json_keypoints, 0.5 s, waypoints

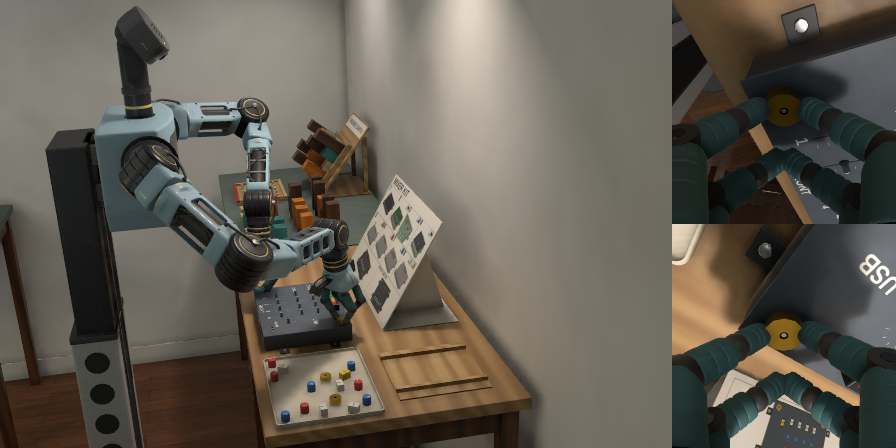R 481 -148 59, 15 13 -98, -61 79 1, 16, tips 18 -16 130, 19 16 130, -19 5 126, -19 -5 126. L 296 51 59, -6 -19 -98, 95 -31 0, 16, tips 19 16 130, 19 -16 130, -19 -4 126, -19 5 126. Base. Camera 181 -1826 902, 16 93 -34, 98 -18 -4
{"right": {"points": [463.0, -163.3, 176.9, 492.2, -162.1, 59.2, 470.3, -133.9, 59.5], "thumb": [17.5, -15.8, 130.0], "index": [18.6, 16.1, 130.5], "middle": [-18.6, 4.8, 126.3], "ring": [-18.6, -4.6, 126.5]}, "left": {"points": [303.0, 73.2, 176.7, 313.2, 45.0, 59.1, 278.9, 56.1, 59.0], "thumb": [19.1, 15.9, 129.8], "index": [18.6, -16.3, 130.1], "middle": [-18.6, -4.4, 126.2], "ring": [-18.6, 5.0, 126.4]}, "base": [0.0, 0.0, 0.000]}

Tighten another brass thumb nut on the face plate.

{"right": {"points": [461.9, -162.5, 176.9, 488.2, -159.7, 59.3, 477.5, -140.9, 59.4], "thumb": [18.4, 15.2, 111.9], "index": [17.1, -29.0, 95.5], "middle": [-18.6, -25.4, 101.9], "ring": [-18.6, 25.7, 102.0]}, "left": {"points": [304.8, 72.0, 176.7, 303.8, 46.1, 59.0, 284.4, 55.7, 59.0], "thumb": [18.2, -13.5, 113.3], "index": [19.6, 26.7, 97.1], "middle": [-18.6, 26.2, 101.4], "ring": [-18.6, -25.9, 101.5]}, "base": [0.1, -0.1, 0.000]}
